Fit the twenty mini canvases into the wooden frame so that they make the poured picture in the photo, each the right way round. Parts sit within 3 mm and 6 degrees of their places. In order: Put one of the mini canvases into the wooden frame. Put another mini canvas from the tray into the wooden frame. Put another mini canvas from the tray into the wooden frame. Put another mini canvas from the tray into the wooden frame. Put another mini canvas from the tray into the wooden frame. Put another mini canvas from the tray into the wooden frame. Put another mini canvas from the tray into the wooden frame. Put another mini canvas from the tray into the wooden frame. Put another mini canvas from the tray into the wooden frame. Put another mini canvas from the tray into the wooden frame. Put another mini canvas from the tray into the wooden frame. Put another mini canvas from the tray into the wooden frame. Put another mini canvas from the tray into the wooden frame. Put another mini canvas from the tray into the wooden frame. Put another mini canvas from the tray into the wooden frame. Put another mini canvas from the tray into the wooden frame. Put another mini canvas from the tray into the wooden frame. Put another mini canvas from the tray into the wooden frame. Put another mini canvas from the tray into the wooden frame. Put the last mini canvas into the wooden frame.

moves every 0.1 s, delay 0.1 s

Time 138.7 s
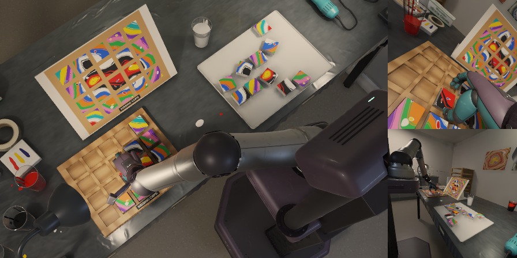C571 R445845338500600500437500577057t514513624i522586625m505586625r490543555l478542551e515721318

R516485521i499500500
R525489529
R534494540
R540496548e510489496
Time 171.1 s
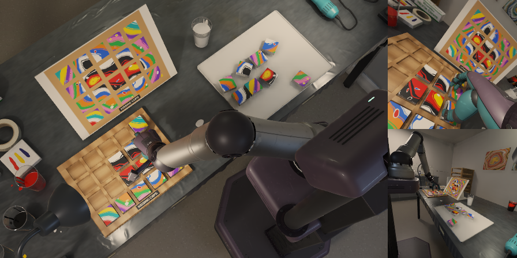C571 R464842358500600500438500579058t515510624i524584626m506583626r490540566l479539559e521711326

R547499558500512500500e502495512
R550500556500515500500
R552500554500517500500
R555500552500517500500
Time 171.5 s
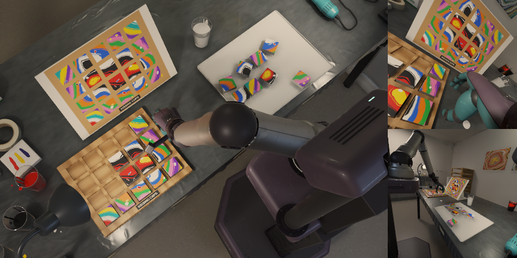C571 R479842377500600500451500587058t515510624i524584626m506583626r490540566l479539559e522709331

R557499549500517500500
R559500546500517500500
R561500543500517500500
R563500540500517500500
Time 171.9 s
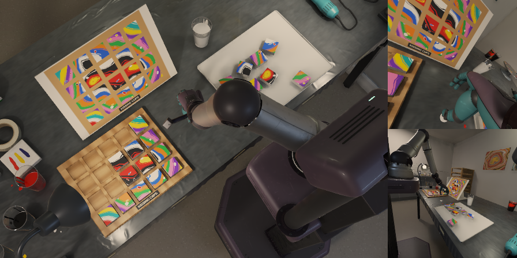C571 R498842393500600499469501595058t515510624i524584626m506583626r490540566l479539559e524707344

R565499537501517500500
R567499534501517499500
R568499531500517499500
R570500528500517500500
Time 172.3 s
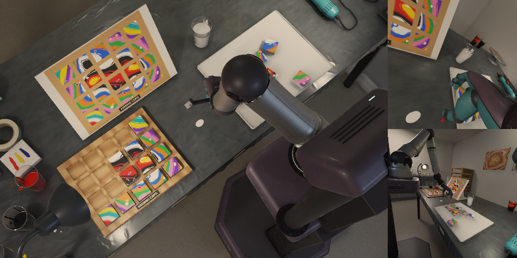C571 R519841406500600500488500599058t515510624i524584626m506583626r490540566l479539559e529705357

R571500525500517500500
R572500522500516500500
R572499520500516500500
R573500518500517500500
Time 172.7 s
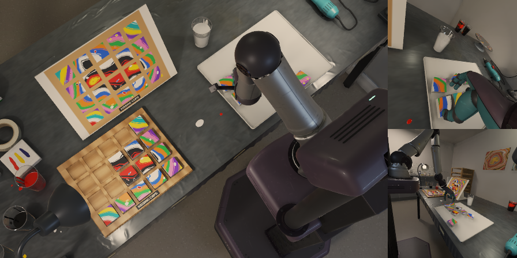C571 R543842414500600499507501600058t515510624i524584626m506583626r490540566l479539559e537704371

R573500518500517500500
R573500517500517500500
R573500517500517500500
R571501517500517500500
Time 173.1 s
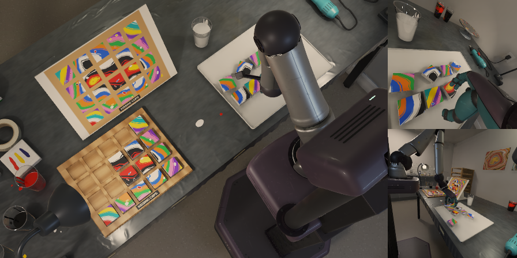C571 R569842421499600499529501596058t515510624i524584626m506583626r490540566l479539559e549704384

R566503516501517499500
R558504514501517499500
R550505511500516499500
R542505509500517500500
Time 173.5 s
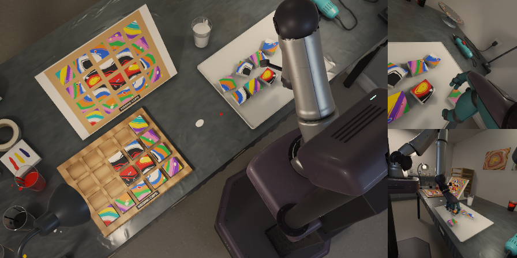C571 R588843427500600499547500588058t515510624i524584626m506583626r490540566l479539559e559706392

R534506508500517500500
R525507505500515500500
R515507504500512500500
R509506501500508500500
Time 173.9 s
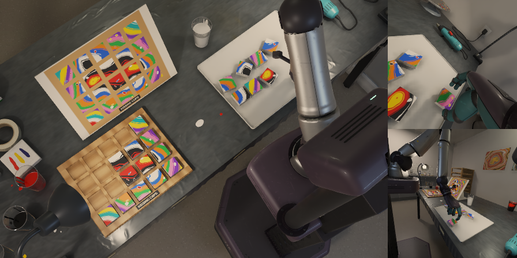C571 R596846429499600499561501579058t515510624i524584626m506583626r490540566l479539559e560709396

hold
hold
hold
hold
hold
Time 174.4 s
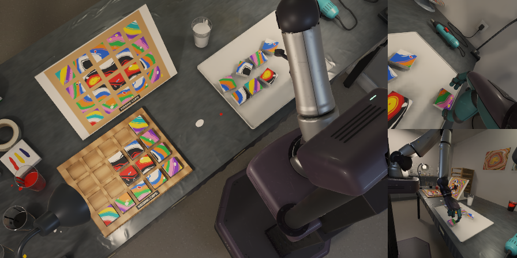C571 R597846429500600499563501578058t515510624i524584626m506583626r490540566l479539559e559710397

hold
R500500499
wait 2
R500506498
R501512498
R501517499
R501516499
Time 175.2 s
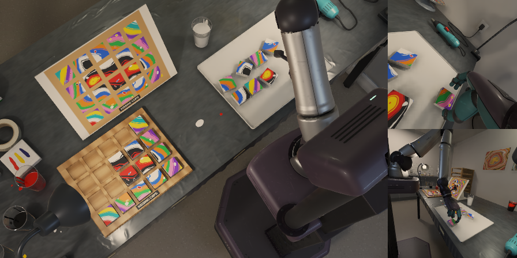C571 R597849429500600499563501578058t515510624i524584626m506583626r490540566l479539559e559713400

R501513499
R500510499
R500507500
R500505500
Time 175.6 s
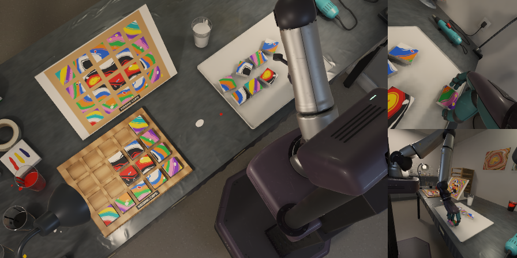C571 R597853429500600499563501578058t515510624i524584626m506583626r490540566l479539559e559717403

hold
R501501499
hold
hold
Rt500505500i500495500m500495500
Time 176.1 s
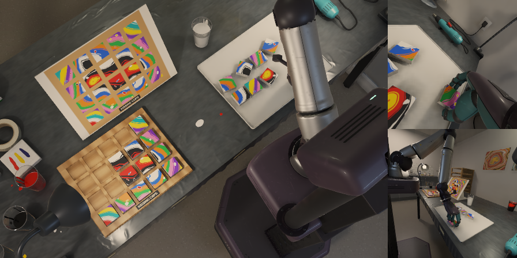C571 R597854429500600499563501578058t515510624i524584626m506583626r490540566l479539559e559718404

hold
Rt500505500m500495500
Rt500504500i500495500m500495500
Rt500504500i500495500m500494500
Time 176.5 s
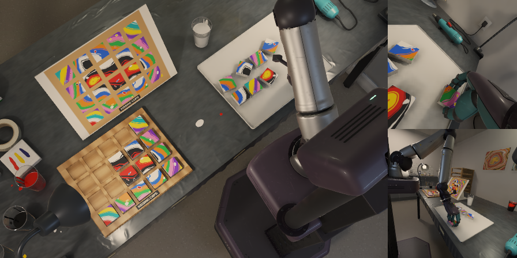C571 R597854429500600499563501578049t515515624i524578626m506578626r490540566l479539559e560718404

Rt500499500i500494500m501500500
Rt501504500i500499500m500498499
Rt501510499i499497499m500496498r500501498l500500498
Rt501517498i499495499m500493498r500500497l501500497
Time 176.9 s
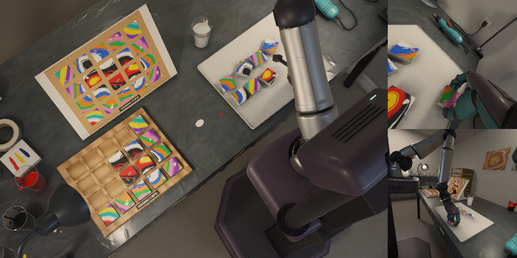C571 R597854429500600499563501578047t515514625i524576626m506576625r490540566l479539559e560718404

Ri499494499
R500496499t501516498i500492499m500492499r500500497l501501497
R500489499r500500497
R499480499500497500500m500492498l500500498
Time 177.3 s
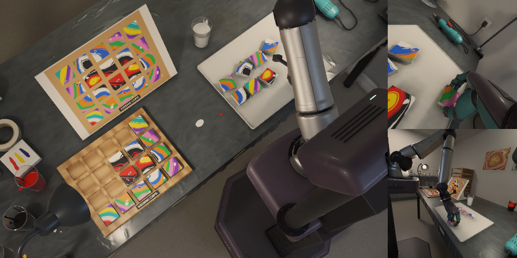C571 R597852428500600499563501578045t515516625i524576626m506576626r490540561l479540555e559717403

R496473499500492500500r500500497l500500498
R485471498500484500500
R469476496500477500500i499493499r500501497l500501498
R451483495500472500500
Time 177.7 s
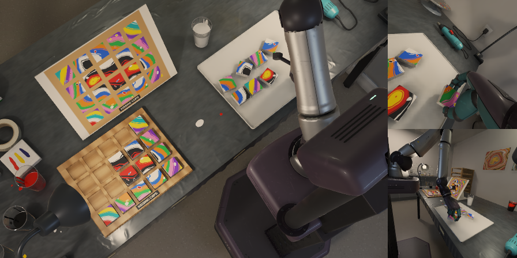C571 R592844428500600499551501586045t515516625i524576626m507576625r490540559l479540553e561708395

R438490493500469500500
R431494493501469500500r500501498l500501499
R428496492500468500500
R428498492500468501500
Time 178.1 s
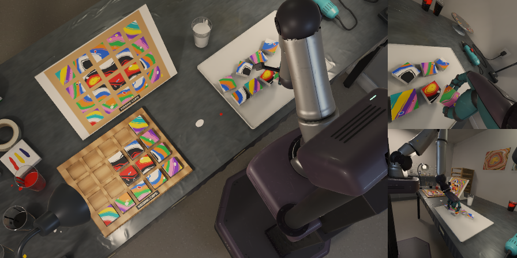C571 R568842425501600500513500599045t515516625i524576626m507576625r490542556l478541551e556704389

R427499491500468501500r499501499l500501499
R428499490500469501500
R428499490500469501500
R428499487500468501500
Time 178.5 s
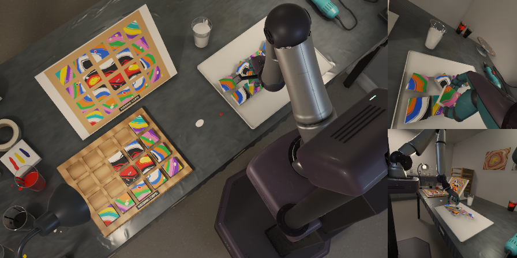C571 R546842422501600499481501598045t515516625i524576626m507576625r490542556l478542551e550703384

R429499486500468501500
R430499483500468500500
R430499481500469500500
R431499479500469501500
